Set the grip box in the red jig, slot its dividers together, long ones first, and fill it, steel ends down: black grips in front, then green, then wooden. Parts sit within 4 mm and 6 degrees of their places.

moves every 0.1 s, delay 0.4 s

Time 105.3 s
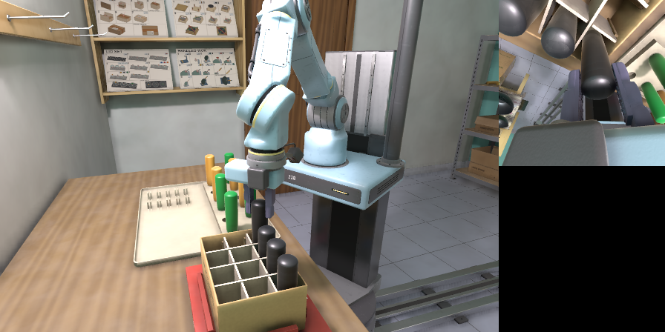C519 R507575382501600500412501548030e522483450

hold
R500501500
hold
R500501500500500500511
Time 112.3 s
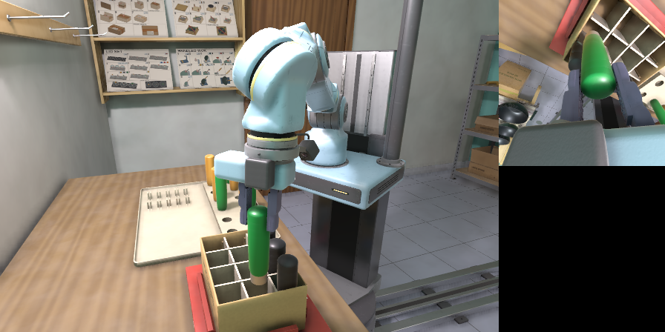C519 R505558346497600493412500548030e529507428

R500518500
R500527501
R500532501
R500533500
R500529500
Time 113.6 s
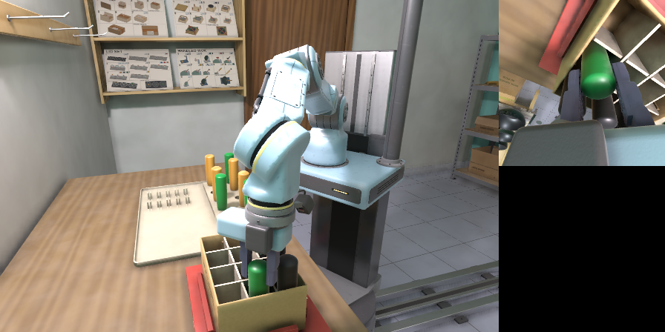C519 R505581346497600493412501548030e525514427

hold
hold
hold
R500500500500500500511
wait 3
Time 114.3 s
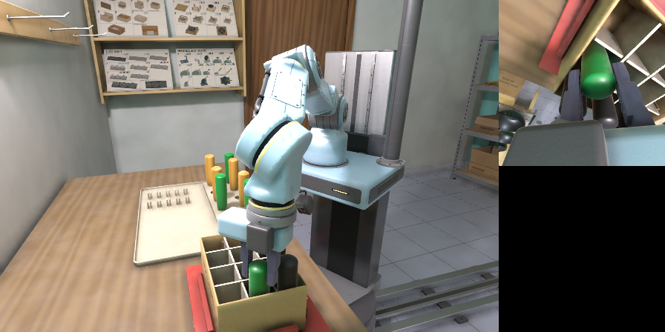C519 R505581346497600493412501548030e525513427

R500497499
R502490499500500499500
R502480500
R501468500
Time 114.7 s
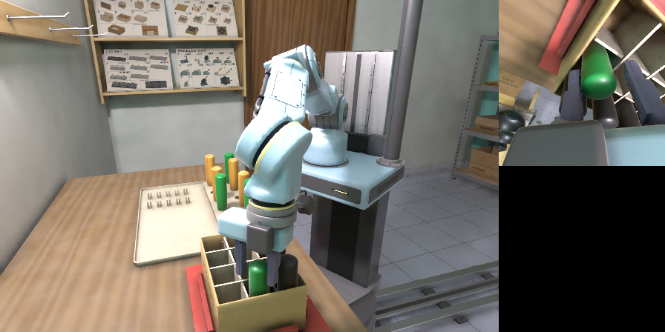C519 R505581346497600493412501548041e525513427

R500465507
R500471522501500500500
R499481535
R498489542501500499500
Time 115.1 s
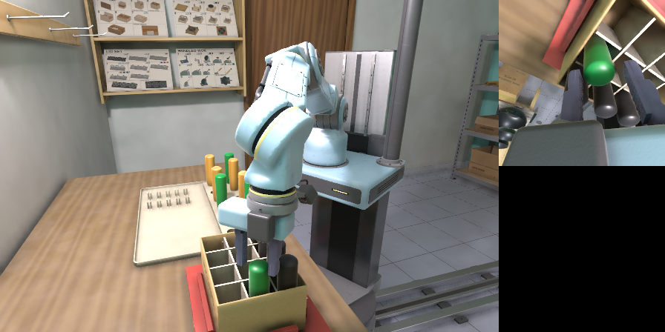C519 R506572346498600493412501548041e526511428

R499494546
R499497550501500499500
R499499552502500499500
R499501553
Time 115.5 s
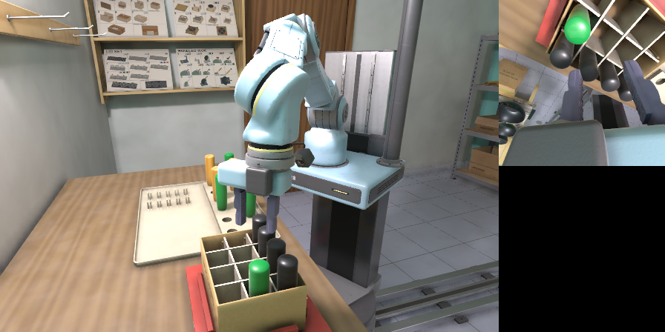C519 R505563360498600494412501548041e524493439

R500502553
R500501555502500499500
R499502555e499478535
R499503553
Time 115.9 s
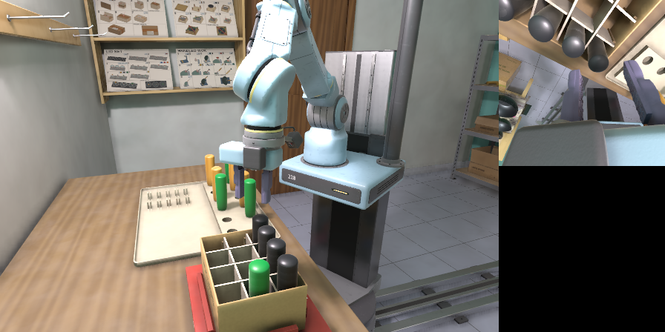C519 R505563382498600495412501548041e522478455

R499504554502500499500
R499506553
R499509553
R499512551501499500500
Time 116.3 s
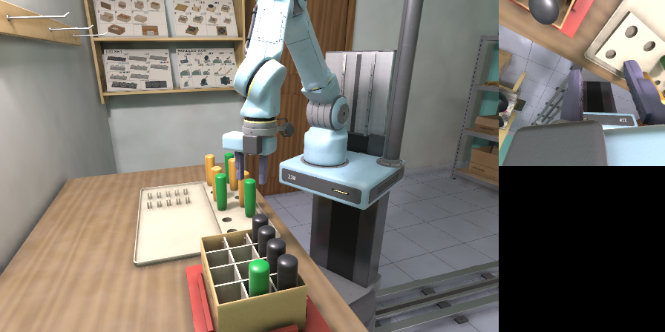C519 R504564403499600497412501548041e522469467

R499515544
R499516528501500499500
R500513514
R500507505501500500500
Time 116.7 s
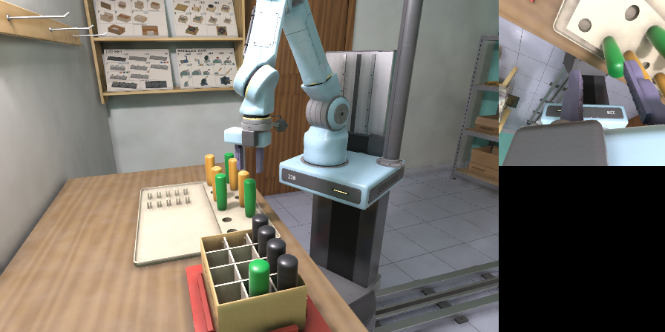C519 R504568427500600498412500548041e524462480

R500502501
hold
hold
R500506500
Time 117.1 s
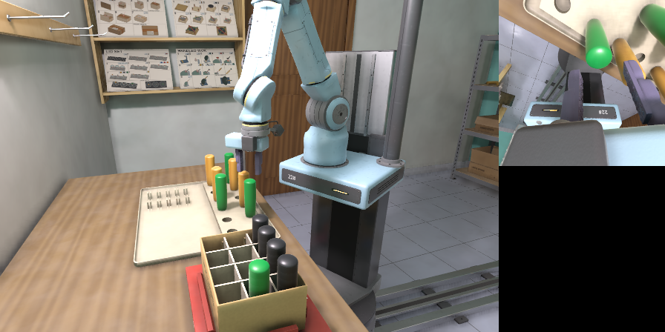C519 R503574437500600500412500548041e523461485

R500513500
R500520501
R499523502
R498520501
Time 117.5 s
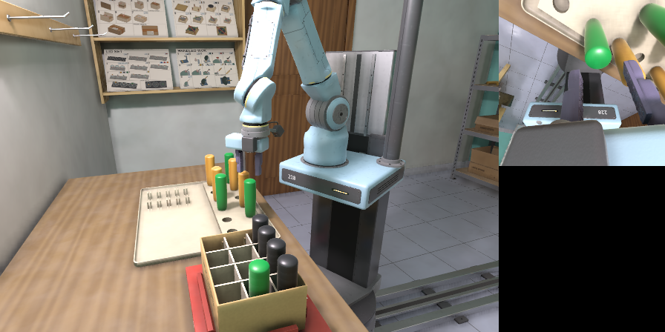C519 R503574437500600500412500548041e523461484

R498513501
R499507501
hold
hold
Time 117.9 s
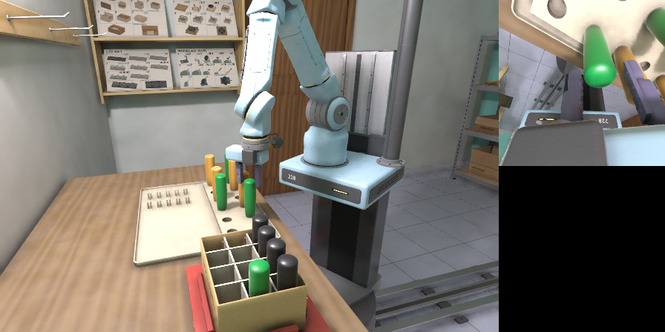C519 R503584438500600500412500548041e518465479

hold
R500500500500500500485
hold
hold
hold
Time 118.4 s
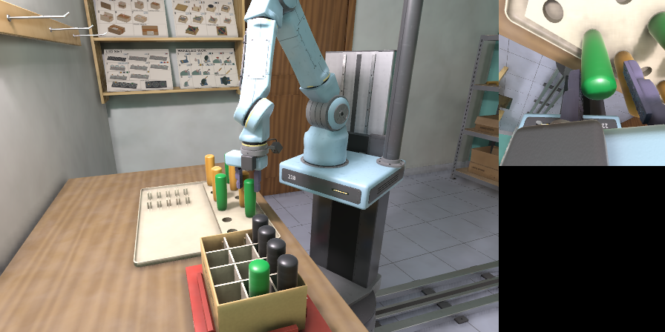C519 R502586438500600500412500548041e517466478

hold
R500500500500500500494
R500495500
R500488499
R500476499
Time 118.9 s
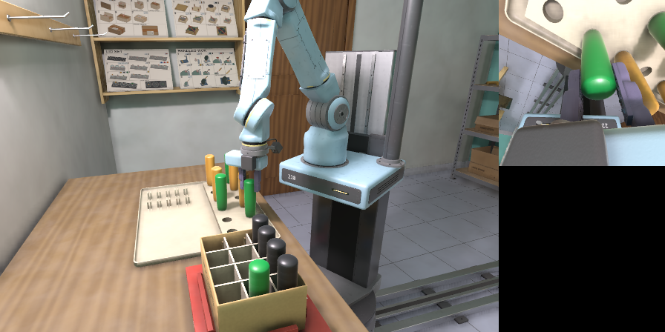C519 R502586438500600500412500548030e517466478

R500462498
R499455490
R499458476
R499466463
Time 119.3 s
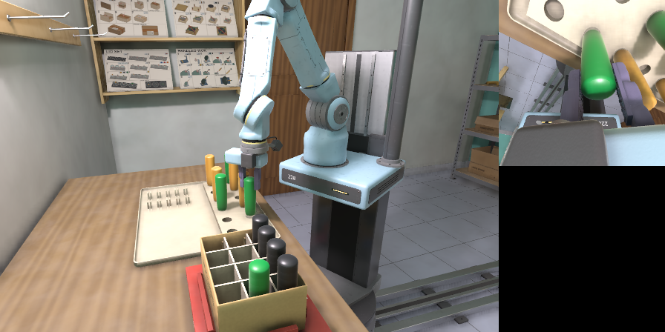C519 R502583438500600500412500548030e518465479

R499472457
R499476453
R499479451
R499482451e491514476
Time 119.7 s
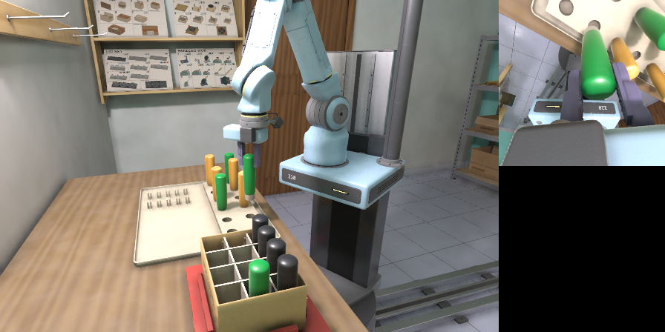C519 R502564431500600500412500548030e526459485

R499483451
R499484450
R500485449
R499487450
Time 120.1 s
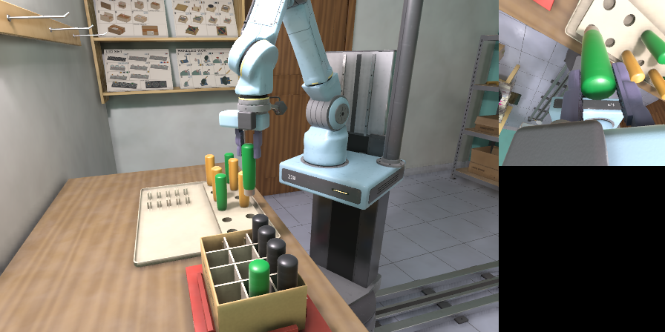C519 R502554413500600500412500548030e525462478

R499490449
R499496449
R499503451
R499512455
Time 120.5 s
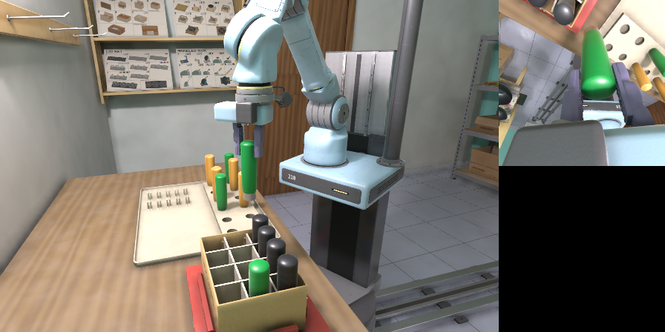C519 R502546388500600500412500548030e522473460

R500526465
R500533476499500501500
R499528488
R499517496
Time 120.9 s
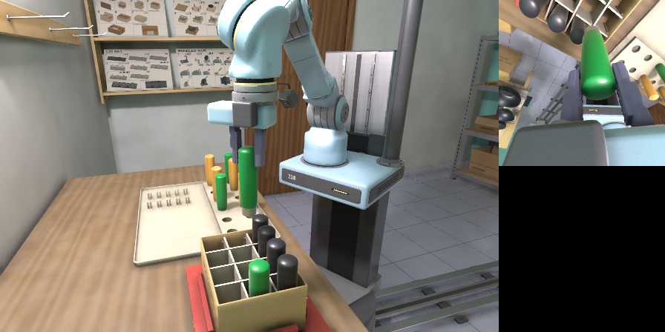C519 R502544369501600500412501548030e523485446

R500507500
hold
hold
hold
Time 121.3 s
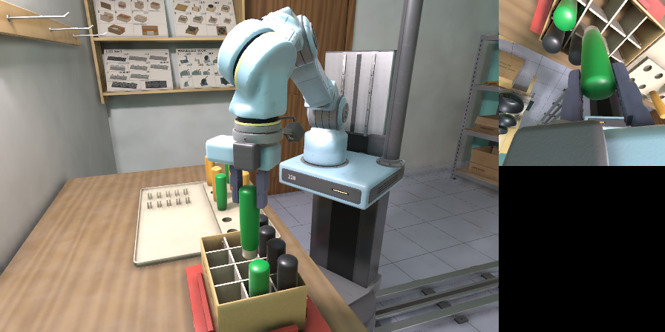C519 R502556357500600500412500548030e524499435

R500506501501500499500
R500513501
R500523500
R500530500
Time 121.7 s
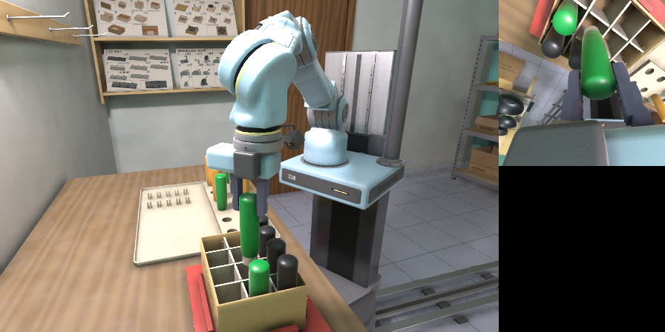C519 R502558357500600499412501548030e523499435

R500533500
R500532500e492512498
R501526501
R501519500
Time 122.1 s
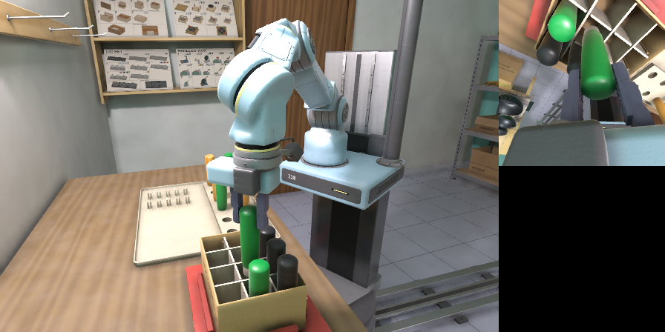C519 R502566357501600500412501548030e522501434

R500512500
R500509500
R500504501
hold
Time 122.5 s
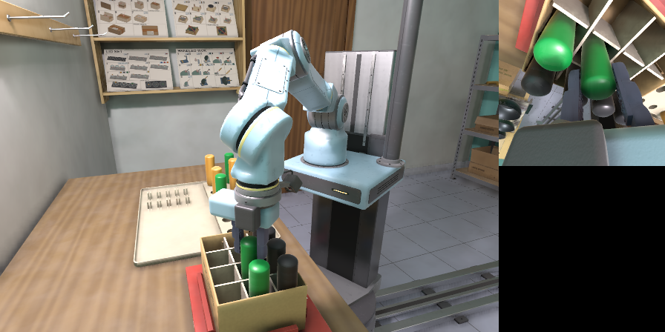C519 R503579357501600500412501548030e519507433

hold
R500501500500500499511
hold
hold
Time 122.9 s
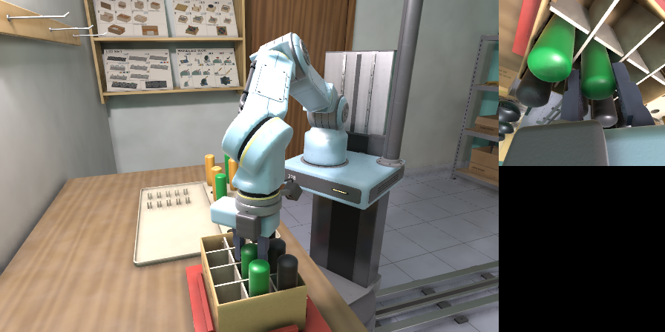C519 R502581357501600500412501548030e519507433

hold
R500498500
R501492499
R502483498
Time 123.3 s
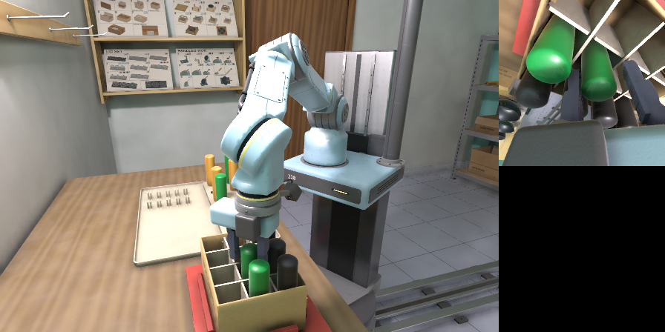C519 R503582357501600500412501548041e519507433

R502471499
R500463503
R496467517
R493477533
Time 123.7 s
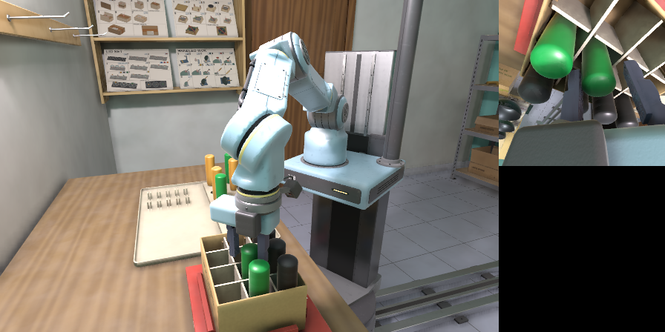C519 R503579357502600500412502548041e519507433

R490487544
R490493547
R490497549
R490498551e492472538
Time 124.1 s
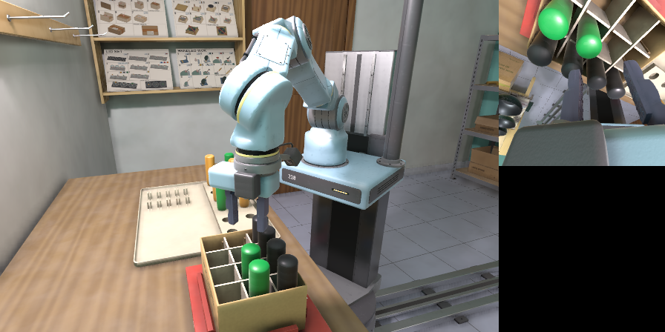C519 R501565365501600500412501548041e519494441

R489500552e493475538
R489502552e496477536
R489503553e499478536
R489502553e501481535
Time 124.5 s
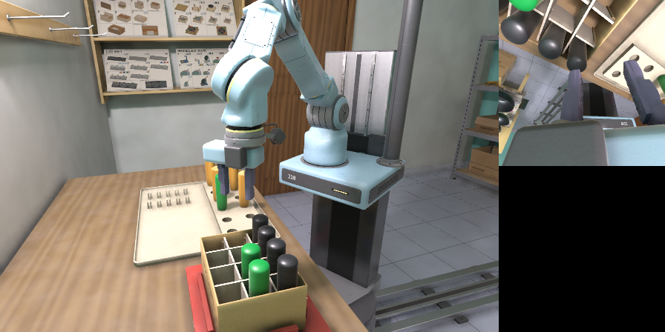C519 R497563386501600500412501548041e515480457

R489503554e502482534
R490504554500500501500e502484533
R489505553
R489508552
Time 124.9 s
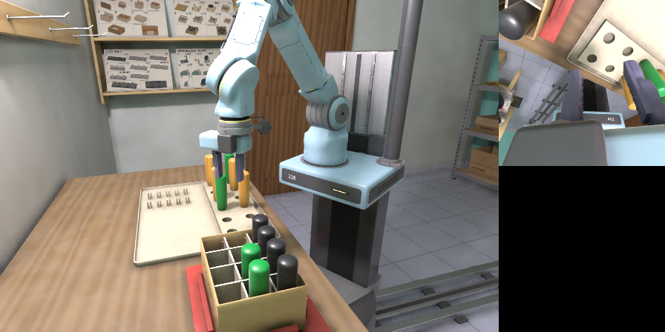C519 R492564406501600500412501548041e514472470

R490512550
R491515546
R494516532
R497515517
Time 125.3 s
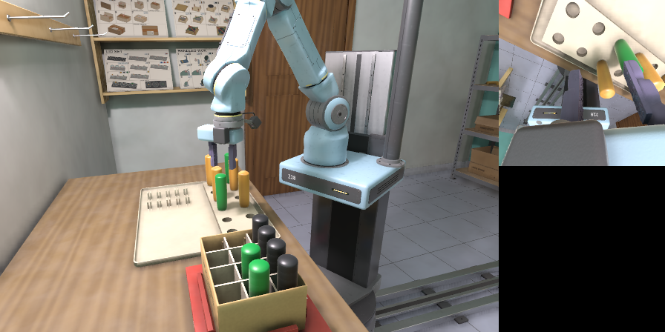C519 R487567433500600499412500548041e515464487

R499509506
hold
hold
hold
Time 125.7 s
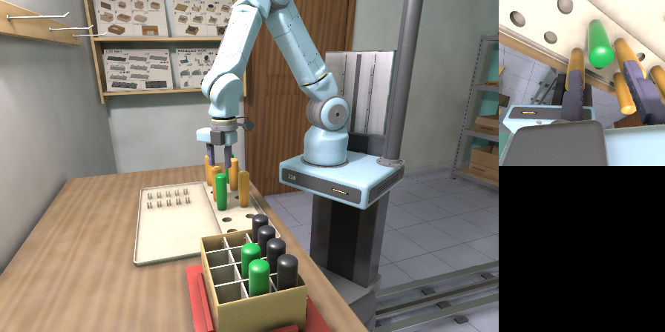C519 R484574447500600500412500548041e513464493

R500506500
R500512500
R499519500
R499522500
R498519501
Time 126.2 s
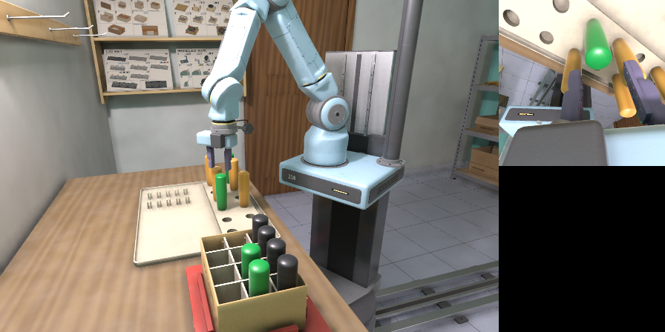C519 R483575448500600500412500548041e512464493

R499513501
R499507501
hold
hold
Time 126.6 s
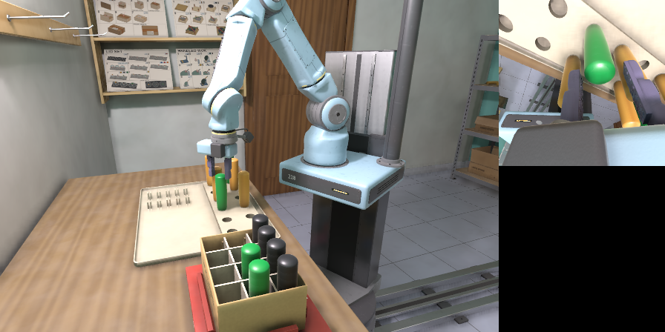C519 R483582448500600500412500548041e509467490

hold
R500500500500500500485
hold
hold
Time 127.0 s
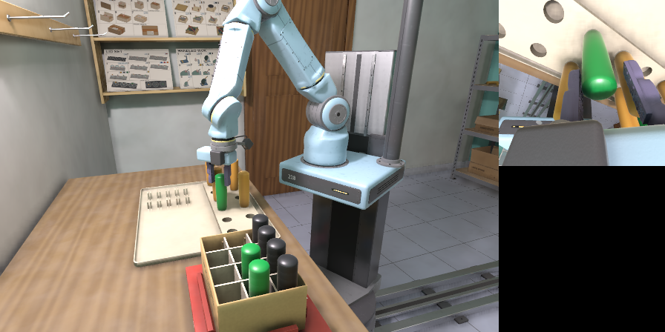C519 R483585448500600500412500548041e507469488

hold
hold
R500500500500500500494
R500496500
R500488500
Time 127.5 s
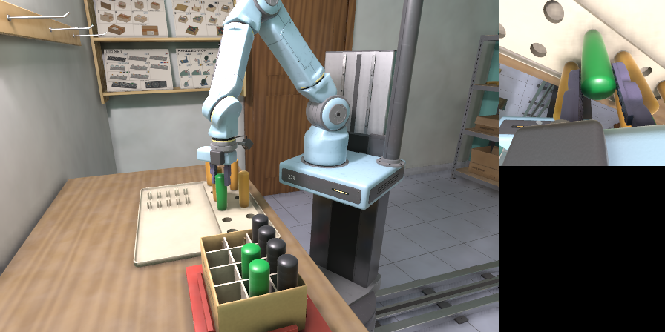C519 R483585448500600500412500548030e507469488

R500475500
R500461499
R501454492
R503456481
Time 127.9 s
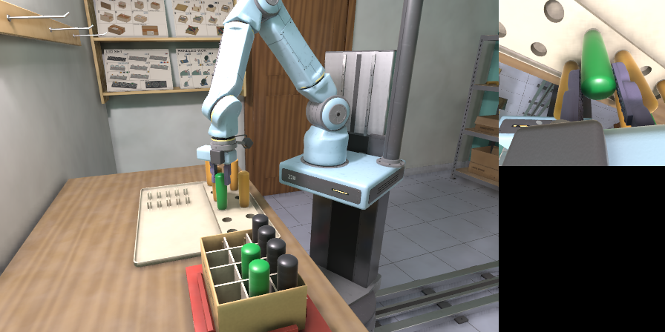C519 R483584448500600500412500548030e507469489

R505461469
R507469460
R508476454
R509481452e496508479
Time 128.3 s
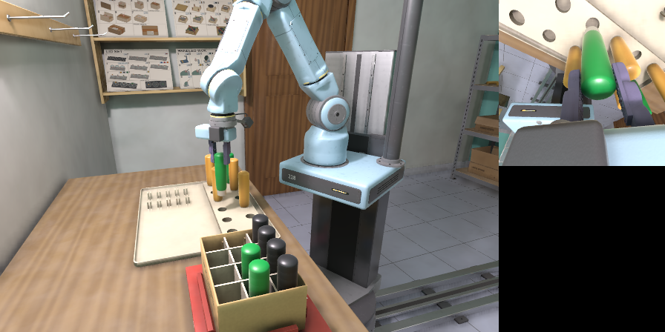C519 R483565444500600500412500548030e517461494

R510484451
R510487450
R510489450
R509490450
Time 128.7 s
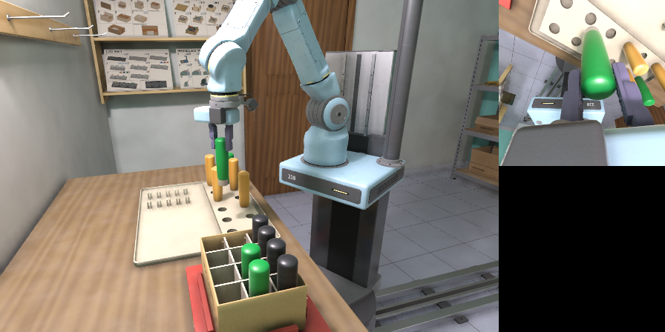C519 R487554428500600500412500548030e520461489

R509492450
R510494448
R510498448
R510503449
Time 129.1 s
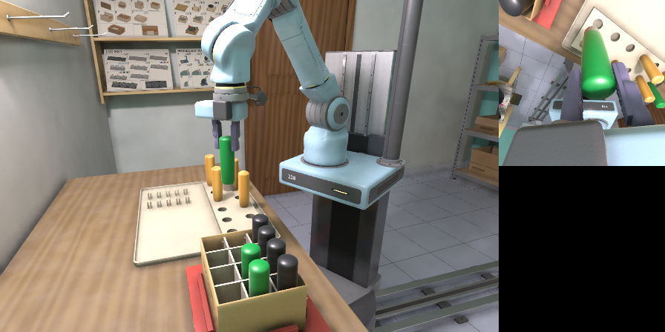C519 R491548406500600500412500548030e518466477

R509512453
R508523460
R505527473
R503523487
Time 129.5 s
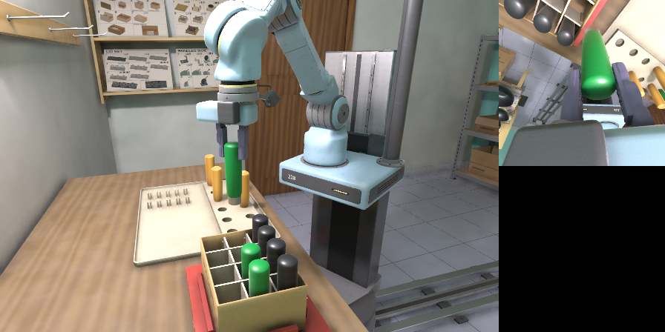C519 R496546384500600500412500548030e518476461

R501515497
R500506500
hold
hold
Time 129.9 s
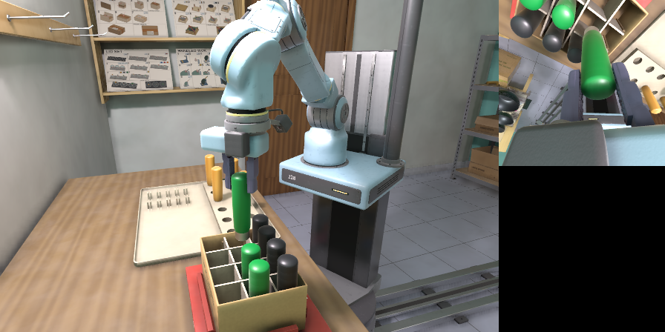C519 R499556368500600500412501548030e519490445

hold
R500506500e495504500
R500513500501500499500
R500523500
R500530500
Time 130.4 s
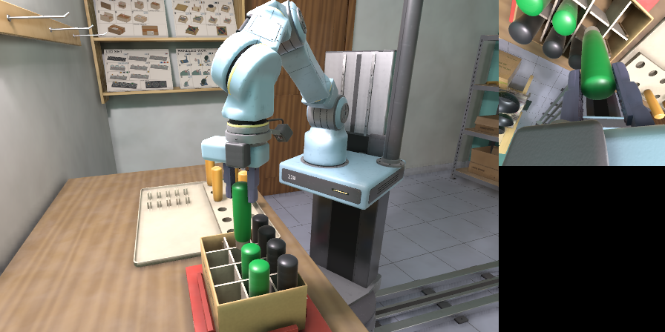C519 R499558368500600499412501548030e518490445

R500533501
R500532501
R501526501
R500519500
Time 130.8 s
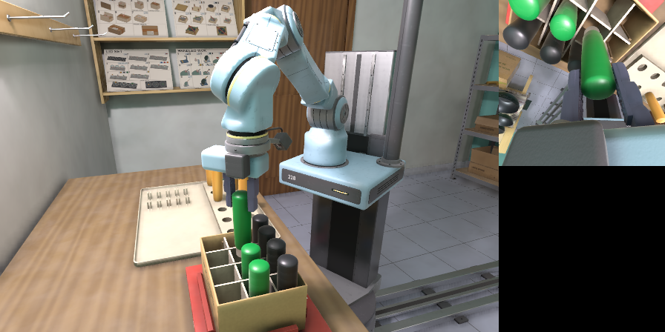C519 R499566368501600500412501548030e516494443

R500512500
R501508500
R501504500
hold
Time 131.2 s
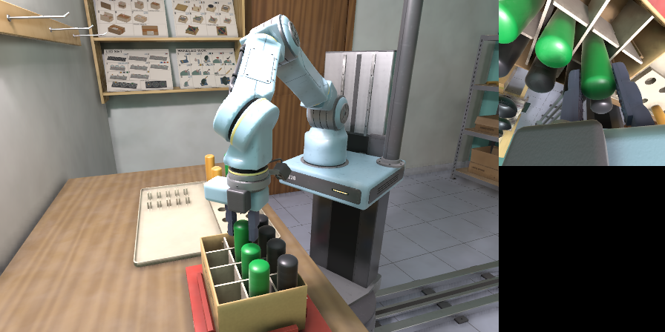C519 R499578368501600500412501548030e514499441

hold
R500500500500500500500
hold
hold
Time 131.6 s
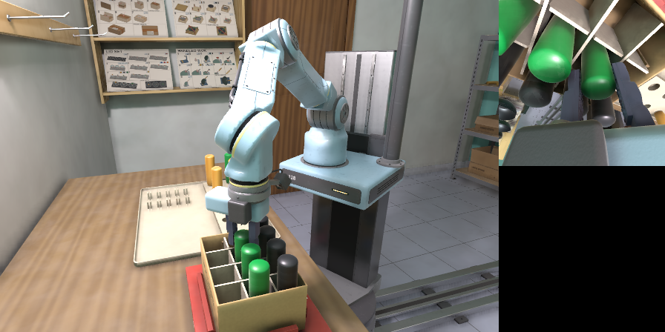C519 R499581368501600500412501548030e514500441

hold
R500500500500500500511
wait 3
R500497500
R501490499
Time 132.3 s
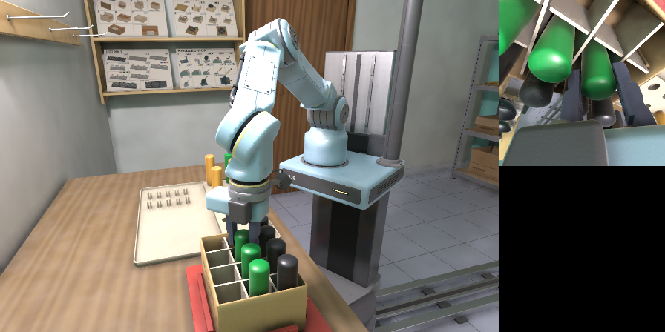C519 R499581368501600500412501548035e514499441

R502480499
R501468499
R500464507
R498470523
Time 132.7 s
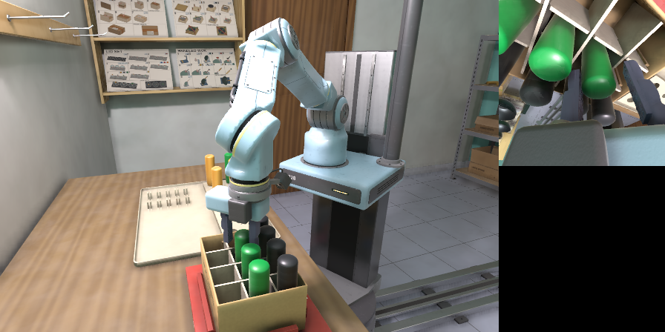C519 R499579368501600500412501548041e514499441

R496480537500500499500
R495488545
R495494549
R495497552500500500500
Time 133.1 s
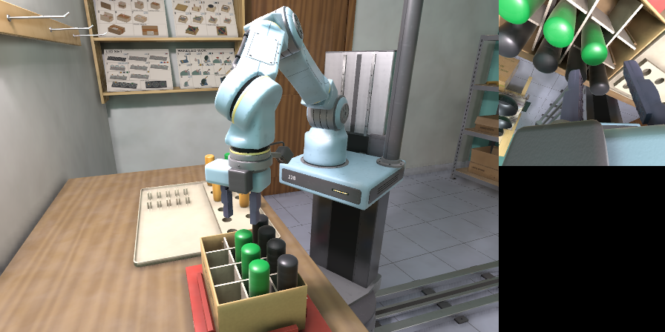C519 R500567370501600500412501548041e516493444

R495499552
R495500553e500477538
R495500554e502479538
R495501554500500500500e505481536
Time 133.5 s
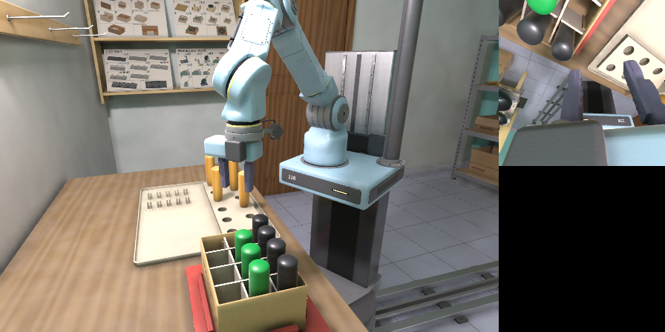C519 R497562391501600500412501548041e515479459

R495501554
R495501554
R495502555
R494502556
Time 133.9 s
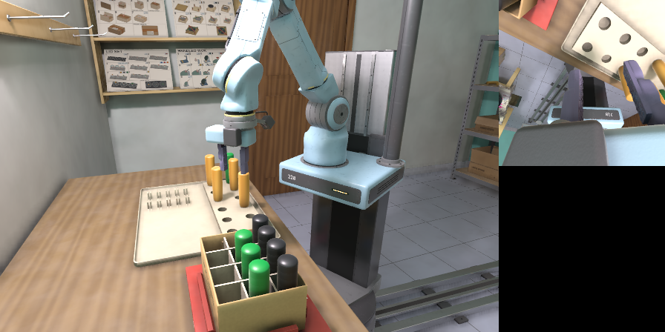C519 R495563414501600500412501548041e515468476

R494502554
R495502554
R495502555500500501500
R495502555
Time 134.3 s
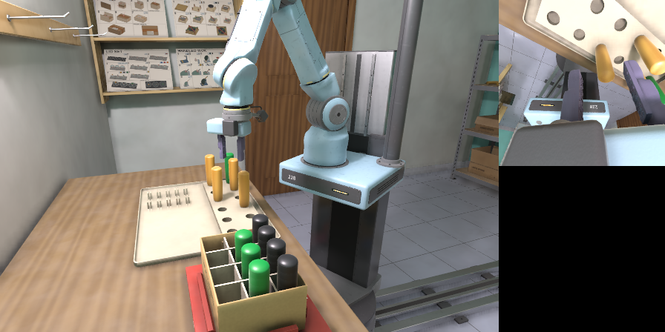C519 R492564438501600500412501548041e519461491

R495503555
R494505554
R495508553
R495512552
